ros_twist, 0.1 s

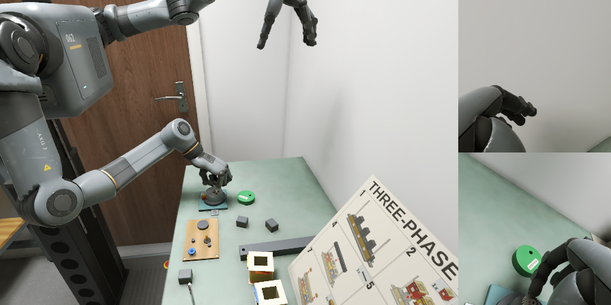R 436 -70 56, -1 0 -100, 95 -32 -1, 5, tips 18 29 108, 25 57 109, 6 44 65, -13 41 58. L 631 -109 485, 0 -1 -100, -100 0 0, 96, tips 17 13 122, 29 -106 123, 6 -107 125, -18 -107 121. Camera 450 -728 550, 4 87 -49, 100 -8 -6

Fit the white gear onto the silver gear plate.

right_twist: {linear: {x: -0.006, y: 0.006, z: -0.023}, angular: {x: -0.08, y: 0.04, z: 0.00}}
right_gripper: {position: 0.000}
right_thumb: {thumb_x: 0.000, thumb_y: 0.000, thumb_z: 0.000}
right_index: {index_x: 0.000, index_y: 0.000, index_z: 0.000}
right_middle: {middle_x: 0.000, middle_y: 0.000, middle_z: 0.000}
right_ring: {ring_x: 0.000, ring_y: 0.000, ring_z: 0.000}
left_twist: {linear: {x: 0.000, y: 0.000, z: 0.000}, angular: {x: 0.00, y: 0.00, z: 0.00}}
left_gripper: {position: 0.096}
left_thumb: {thumb_x: 0.000, thumb_y: 0.000, thumb_z: 0.000}
left_index: {index_x: 0.000, index_y: 0.000, index_z: 0.000}
left_middle: {middle_x: 0.000, middle_y: 0.000, middle_z: 0.000}
left_ring: {ring_x: 0.000, ring_y: 0.000, ring_z: 0.000}
